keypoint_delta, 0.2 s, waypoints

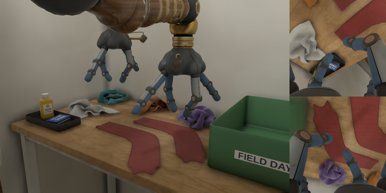R 105 213 688, 0 100 0, -48 0 88, 40, tips 0 -30 179, 146 0 157, 0 29 179, -146 0 157. L -110 156 907, -1 100 -1, 86 0 -51, 40, tips 0 30 179, 146 0 157, 0 -30 179, -146 0 157. Base. Camera 339, 0 25 97, 100 0 0

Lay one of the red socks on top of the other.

R499513499499500505503500497t500500500i500500500m500500500r500500500 L531514504497499502506500500t500500500i501500500m500500500r499500500 B500500500
